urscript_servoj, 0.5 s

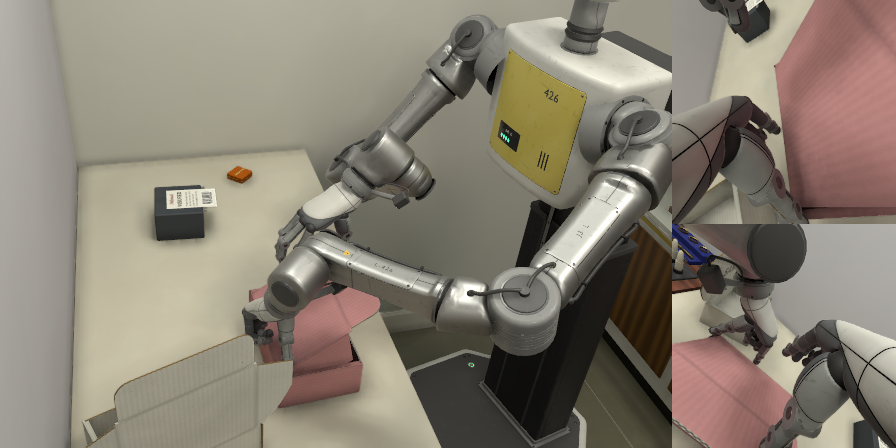R joints 41 13 -49 119 2 -112 62, 574 -6 208, 10 -2 -99, 99 -2 10, 104, tips 9 -10 133, 25 111 135, 7 113 135, -11 113 131. L joints 62 34 -64 84 77 -62 -26, 693 71 83, 3 20 -98, -17 97 19, 74, tips 9 10 133, 16 -113 134, 7 -47 80, -11 -44 71. Torso joints 777. Base. Camera 1072 908 1037, -41 -70 -58, -89 46 7
servoj([0.7091, 0.2184, -0.8551, 2.0833, 0.0286, -1.9615, 1.0760]) # right
rq_move(0) # right
set_thumb([0.009, -0.010, 0.133]) # right
set_index([0.025, 0.111, 0.135]) # right
set_middle([0.007, 0.113, 0.135]) # right
set_ring([-0.011, 0.113, 0.131]) # right
servoj([1.0784, 0.5958, -1.1252, 1.4612, 1.3454, -1.0831, -0.4453]) # left
rq_move(73) # left
set_thumb([0.009, 0.010, 0.133]) # left
set_index([0.016, -0.113, 0.134]) # left
set_middle([0.007, -0.047, 0.080]) # left
set_ring([-0.011, -0.044, 0.071]) # left
set_torso([0.777])
set_base([0.000, 0.000, 0.0000])

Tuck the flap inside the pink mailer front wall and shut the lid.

servoj([0.6933, 0.2159, -0.9894, 2.0134, 0.0662, -1.8681, 1.1802]) # right
set_index([0.024, 0.113, 0.135]) # right
set_middle([0.006, 0.113, 0.135]) # right
servoj([1.0787, 0.5959, -1.1246, 1.4607, 1.3465, -1.0833, -0.4460]) # left
set_index([0.017, -0.113, 0.134]) # left
set_base([0.000, 0.000, -0.0001])
